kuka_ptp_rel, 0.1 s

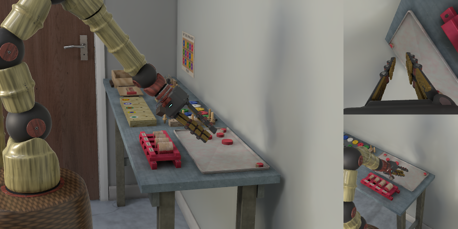R joints -6 -15 46 109 -92 30 54, 592 -82 108, 62 -44 -65, -27 66 -70, 30. Torso joints 80. Base. Camera -275 -1408 600, 47 84 -27, 88 -48 1

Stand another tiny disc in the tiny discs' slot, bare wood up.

PTP_REL {A1 1.84, A2 3.73, A3 -3.60, A4 -1.46, A5 9.72, A6 -0.76, A7 -0.99}
